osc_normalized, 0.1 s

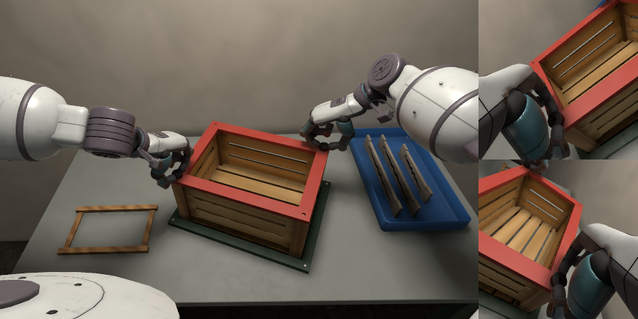R 842 -152 187, -1 -1 -100, 3 100 -1, 10, tips 24 36 133, 26 77 135, 9 54 82. L 616 182 184, -1 1 -100, -99 13 1, 9, tips 24 -36 133, 26 -78 135, 9 -54 83. Base. Camera 191 -175 764, 65 28 -71, 36 -93 -3

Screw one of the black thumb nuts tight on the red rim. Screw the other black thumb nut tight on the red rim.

[-0.002, -0.002, 0.001, -0.001, 0.003, -0.184, 1.00, 0.000, 0.000, 0.000, 0.000, 0.000, 0.000, 0.000, 0.000, 0.000, 0.002, -0.001, 0.000, -0.001, -0.004, -0.187, 1.00, 0.000, 0.000, 0.000, 0.000, 0.000, 0.000, 0.000, -0.001, -0.008, 0.000, 0.000, 0.000]
